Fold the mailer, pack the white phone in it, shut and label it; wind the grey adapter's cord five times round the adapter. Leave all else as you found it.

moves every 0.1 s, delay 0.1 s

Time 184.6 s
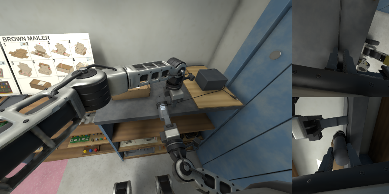C546 R523601317487500599524597503047e594597230 L536606334515599502513500401014e467544294

hold
R500501500500500496500
R500501500503500477500
R501500500505500458500e503498507
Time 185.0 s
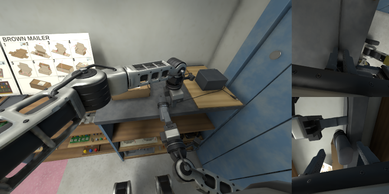C546 R523602317487500599530595504078e595596231 L536606334515599502513500401014e467544294

R501501499507501449500
R500501499507500447500
R501501499507500446500e504497507
R501501499507500447500
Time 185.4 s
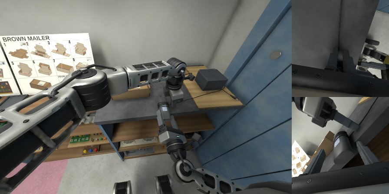C546 R523602316487500599587547511078e597596234 L536606334515599502513500401014e467544294

R501501500507500447500
R500501500507500447500e503499507
R500500500507500447500
R500500501507501447500
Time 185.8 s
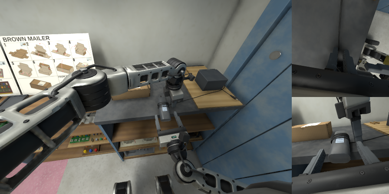C546 R523602316487500599594468512078e598595236 L536606334515599502513500401014e467544294

R500500500507501447500e502499507
R500500500507500447500
R500500501507500447500
R500500501507500446500
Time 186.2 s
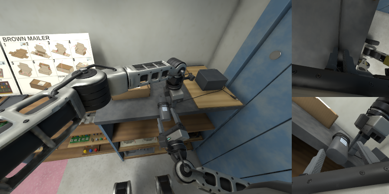C546 R523602316487500599542409505078e599594239 L536606334515599502513500401014e467544294

R500500500507500446500e502498508
R500500500507500447500
R500500500507501447500
R500500500507500447500e501498508
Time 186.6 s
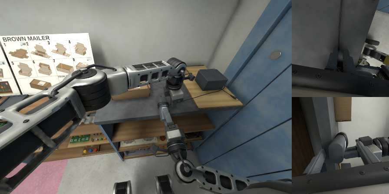C546 R524602316487500599463407495078e599594242 L536606334515599502513500401014e467544294

R500500500507500447500
R500500501507500447500
R500500501507500447500
R500500500506500450500e502497508
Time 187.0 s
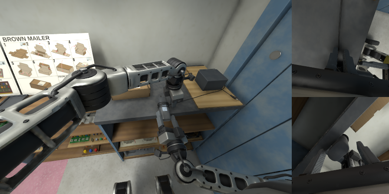C546 R523602316487500599408463488078e600593245 L536606334515599502513500401014e467544294

R500500500504500469500
hold
hold
R500500500500500500500
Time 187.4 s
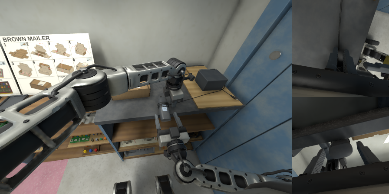C546 R523602316487500599401500487078e600592246 L536606334515599502513500401014e467544294

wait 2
R500500502 L500501501500500500516
R500500504500500500460 L500499501
R500500503500500500460 L500490501
R500500501500500500460 L500480501
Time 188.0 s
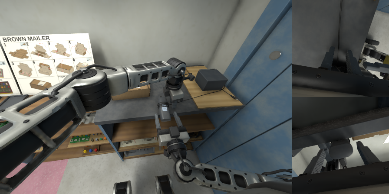C546 R523602317487500599401500487077e600592247 L536606334515599502513500401030e467544294

R500500500500500500460 L500474501
R500499501500500500490 L498473501500500500540
R500495506500500500490 L491472501
R499492514500500500490 L483472500
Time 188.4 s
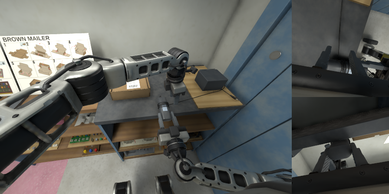C546 R523602317487500599401500487049e600592247 L536596334515599502513500401060e466539295

R497492521 L478471501
R496496525 L478471501
R496502522 L479470501
R497506516 L479471500
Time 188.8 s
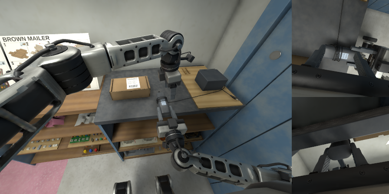C546 R522600325487501599401500487048e599593251 L527583335516599502513500401070e456532297

R498504508 L478471500
L480473501
L488483501
hold
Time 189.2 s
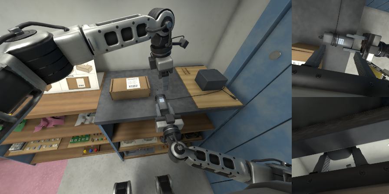C546 R522601330487500599401500487048e597594253 L518570335516599502513500401070e447525298

L500500500
hold
R501503500500500500532
hold
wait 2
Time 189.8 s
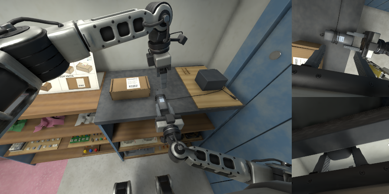C546 R522601330487500599401499487048e597593253 L517569335515599502513500401070e447525298

hold
hold
R501500496
R503495482501496500500
